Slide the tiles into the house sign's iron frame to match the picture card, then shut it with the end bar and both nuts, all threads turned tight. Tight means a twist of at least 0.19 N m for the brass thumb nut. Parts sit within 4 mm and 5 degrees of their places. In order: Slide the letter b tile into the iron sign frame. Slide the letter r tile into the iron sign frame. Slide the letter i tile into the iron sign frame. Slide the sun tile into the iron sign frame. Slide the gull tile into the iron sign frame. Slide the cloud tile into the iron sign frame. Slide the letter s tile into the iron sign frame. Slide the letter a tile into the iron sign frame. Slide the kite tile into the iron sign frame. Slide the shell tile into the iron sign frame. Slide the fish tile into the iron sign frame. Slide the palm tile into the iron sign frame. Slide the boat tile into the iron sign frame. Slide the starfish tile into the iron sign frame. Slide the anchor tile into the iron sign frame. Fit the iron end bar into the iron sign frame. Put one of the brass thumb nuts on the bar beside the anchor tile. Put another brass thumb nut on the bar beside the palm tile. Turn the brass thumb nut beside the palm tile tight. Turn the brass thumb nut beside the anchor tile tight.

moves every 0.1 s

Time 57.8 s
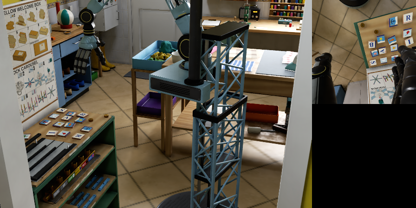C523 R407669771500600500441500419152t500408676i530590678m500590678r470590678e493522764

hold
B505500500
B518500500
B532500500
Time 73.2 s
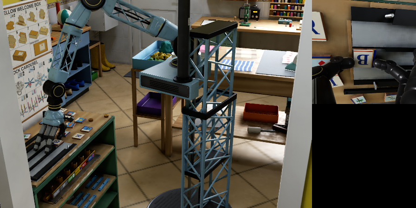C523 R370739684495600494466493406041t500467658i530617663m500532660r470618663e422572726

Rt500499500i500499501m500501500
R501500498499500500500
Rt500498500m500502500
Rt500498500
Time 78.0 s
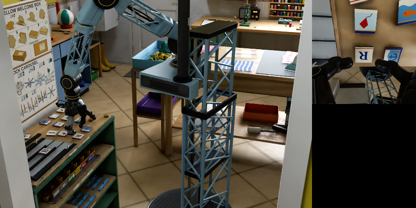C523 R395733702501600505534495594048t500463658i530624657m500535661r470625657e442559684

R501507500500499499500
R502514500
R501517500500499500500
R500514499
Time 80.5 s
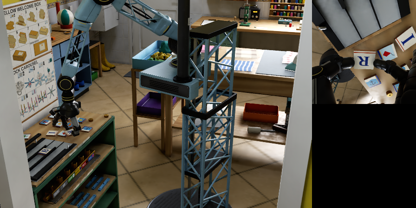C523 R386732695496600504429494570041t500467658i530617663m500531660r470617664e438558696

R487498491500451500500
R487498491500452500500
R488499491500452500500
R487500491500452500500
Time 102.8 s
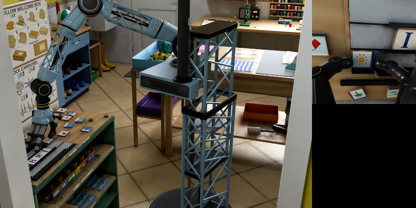C523 R357739686497600493466493406048t500464658i530620661m500535661r470621661e418579732

R491497475494500502500i500502498r500502498
R488499466498500501500i500502498r500503497
R487501461i500502498
R488500465i500502498
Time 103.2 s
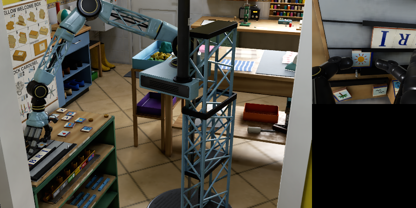C523 R353738673496599488467487406049t500463658i530619662m500535661r470619662e417583728

R491499473
R494499482
R497500492i500502498
Ri500506495
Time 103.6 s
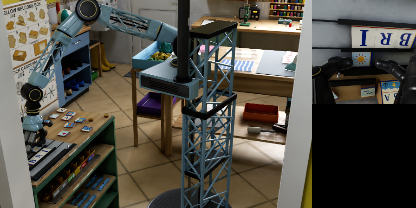C523 R350738665496599488467488406049t500463658i530617664m500536661r470619662e416586723

Rm500499500r500505496
Ri500507494
R501498500i500504496
R501494500r500504496
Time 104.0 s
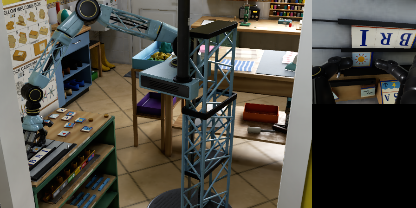C523 R350738665495599488467487406048t500463658i530622659m500535661r470622660e416586723

R500489500i500503497
R500483500i500503497r500503497
R500480500i500503497r500505496
R500477500i500503497r500503497
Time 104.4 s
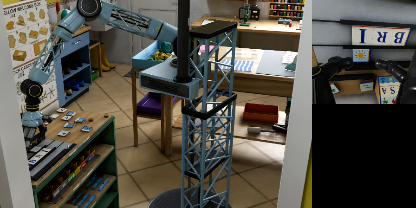C523 R350732665495599488467487406048t500463658i530620661m500535661r470622660e418581724

R499478500t500497505i500503497m500503504r500503497e504488507
R498486500500499500500t500493510i500503497m500507509
R495494501500498500500t500491514m500508513
R492498500500497499500t500490513i500506494m500509513
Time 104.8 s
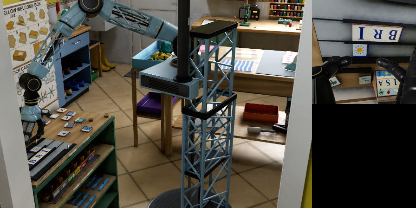C523 R349726665495599488469487406061t500458667i530618663m500541669r470625657e419578726

R490497500500497499500t500490509i500507494m500510509
R488497501500497500500t500490505m500511505
R488498501501496500500t500489501i500503497m500511501
R488498500501496500500t500489500i500503497m500512500
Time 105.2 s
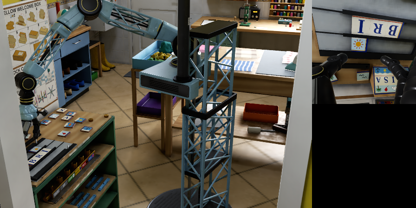C523 R344725665497599488473488404086t500445677i530623659m500554678r470625657e417581727

R488498499500496500500t500487500m500512500
R488498500500496500500t500487500i500503497m500512500
R488499501500496500500t500486500i500505496m500512500
R488500500500496501500t500489500m500512500
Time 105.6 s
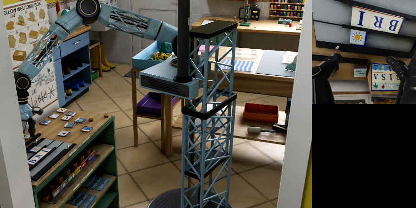C523 R339724665498599488479488403114t500430677i530621661m500568678r470625657e415586727

R488500500501496500500t500488500m500512500
R488500500501496500500t500488500m500512500
R488500500500496500500t500486499m500511499
R488500500500496500500t500488500m500511500
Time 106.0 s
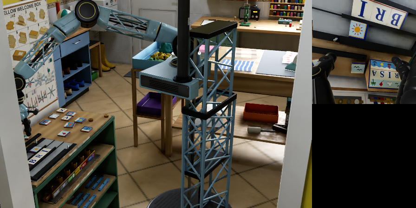C523 R333724665498599489485489402144t500416676i530623658m500583678r470625657e414590727

R488500501500496500500t500494500
R488501500501496501500
R490501500501497501500t500498499
R493502499500498500500t500497499
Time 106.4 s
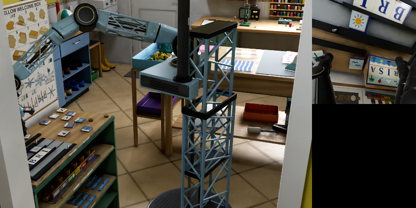C523 R329725665499599490491490401152t500410676i530623658m500591678r470625657e412595726

R495501500500498500500
hold
hold
hold
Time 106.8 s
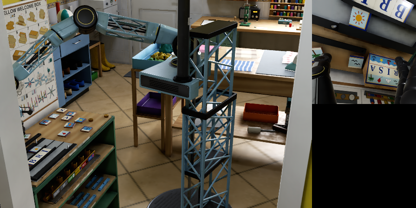C523 R327725665499599490492490401152t500407675i530623658m500591678r470625657e412597725

hold
hold
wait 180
R501509499
R501518499
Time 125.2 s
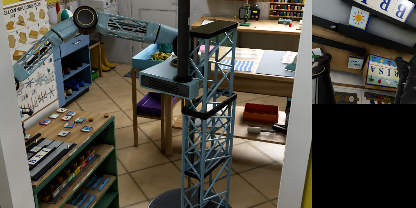C523 R328727665499599490492490401152t500407675i530623658m500591678r470625657e412597725

R500522499
R499518500
R500513501
R501509501
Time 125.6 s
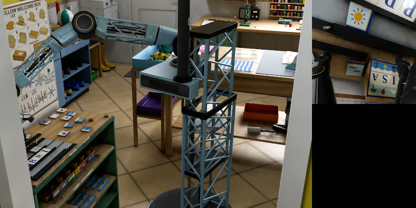C523 R327735665499599490492490401152t500407675i530623658m500591678r470625657e410603724

R504505501
R508501501
R513499503
R516499503
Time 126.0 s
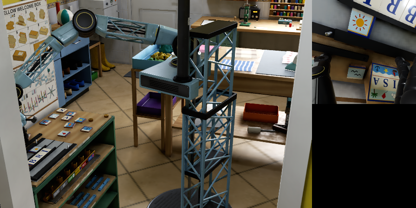C523 R331735665499600490493490401152t500407675i530623658m500590678r470625657e411601725

R515500503t500500501
R511500502
R505497501t500501501
R501493500
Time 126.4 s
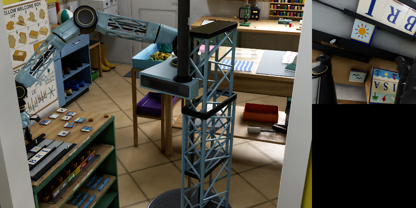C523 R334734666499600490493490401152t500406676i530623658m500590678r470625657e412597726

R499485499
R499478500
R499474500
R500476500
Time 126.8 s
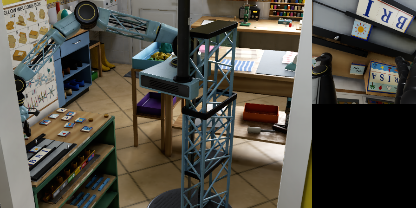C523 R334725666499599490492490401152t500408676i530623658m500590678r470625657e413592727

R500484500
hold
hold
hold
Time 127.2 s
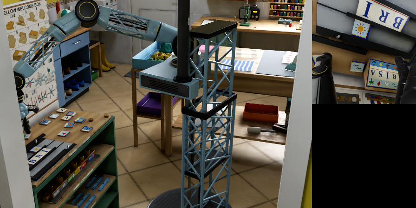C523 R334723666499599490492490401152t500408676i530623658m500590678r470625657e414589727

R497500514506500500500
R493501528511500499500
R491503534514500499500
R492504534514501499500
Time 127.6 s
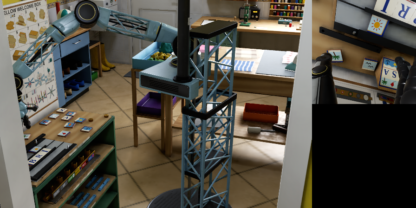C523 R331724677500600505492505400152t500408676i530623658m500590678r470625657e414590724

R496502521509500499500
R498500508504500500500
hold
R500500500
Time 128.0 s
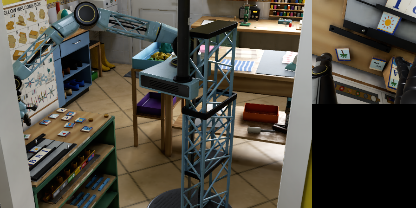C523 R330724681500599510492510401152t500408676i530623658m500590678r470625657e414591721

R501502500
R501510500
R502519500
R501522500
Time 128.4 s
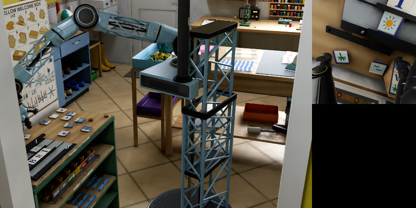C523 R331730681501599511492511401152t500408676i530623658m500590678r470625657e413594721

R500518500
R501513501
R501509501
R501505503
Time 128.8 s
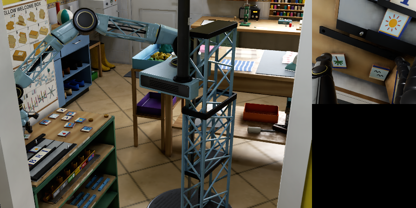C523 R331735681500599511492511401152t500408676i530623658m500590678r470625657e412598720

R502502506
R504500510
R506499514
R507499517
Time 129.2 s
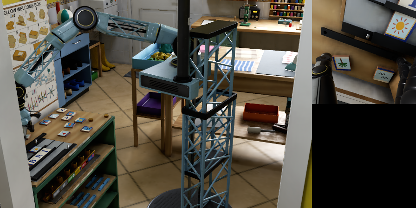C523 R333735685500599511492511401152t500408676i530623658m500594677r470625657e412596722

R507499518m500496501e500494515
R507500518m500495502e501494515
R507500517m500493502
R507499517
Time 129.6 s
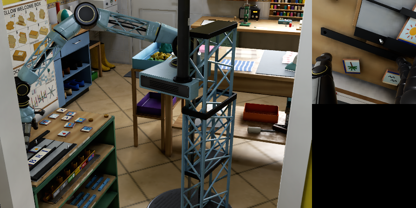C523 R335735693500599510492510401152t500408676i530623658m500592677r470625657e413592728

R507500517m500494502
R507500518m500496502
R507500517
R507500516
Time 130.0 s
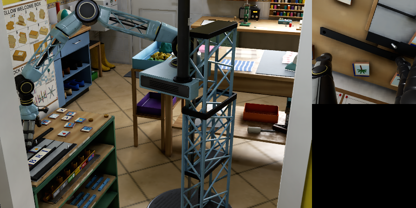C523 R338735700500599510492510401152t500408676i530623658m500591678r470625657e414589733

R506500515
R505500512
R504500509
R502497503
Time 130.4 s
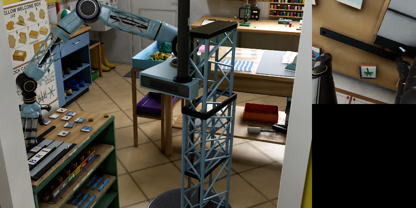C523 R340735704500599510492510401152t500408676i530623658m500591678r470625657e415587736

R500492499
R499484498
R499478499m500499500
R500474500m500502499
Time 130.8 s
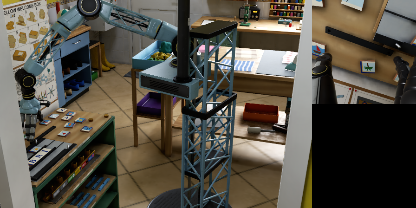C523 R340728704500599510492510401152t500408676i530623658m500587679r470625657e416583736

R501476500m500503499
R500485500m500503499
R500495500
hold
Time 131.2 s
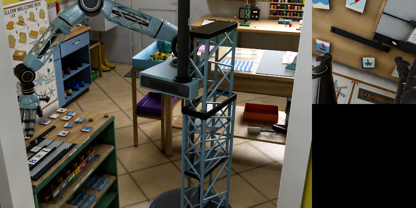C523 R340723704500599511492511401152t500408676i530623658m500590678r470625657e418579736

hold
R498498490499493501500
R494498478497484503500
R490499463495475504500
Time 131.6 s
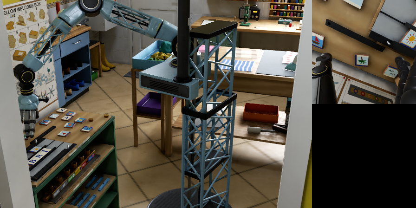C523 R338722697496600508507508401152t500408676i530623658m500590678r470625657e418579736

R487500454492468505500
R486501450491465505500
R485502450490464504500
R484503448489464503500
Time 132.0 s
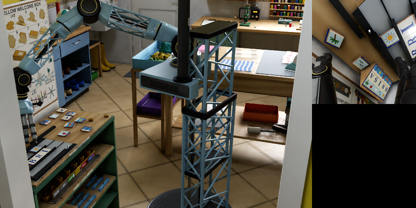C523 R332723675491599491556498417152t500408676i530623658m500590678r470625657e415586738

R484505450489465502500
R487506460491471501500
R490506471493479500500
R495503485496489500500
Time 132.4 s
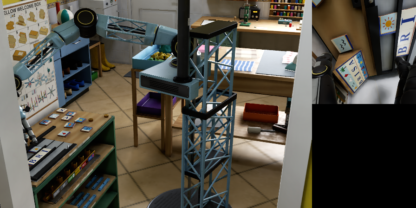C523 R327725660497598478583490445152t500408676i530623658m500590678r470625657e410603739

R499501495
hold
hold
R498509500
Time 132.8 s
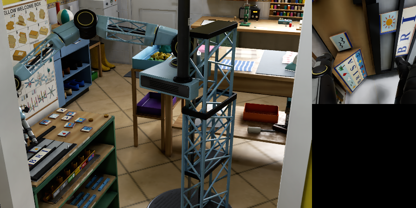C523 R326725659497597477583490445152t500408676i530623658m500590678r470625657e410605739

R498518499
R499521499
R499517500
R500513501
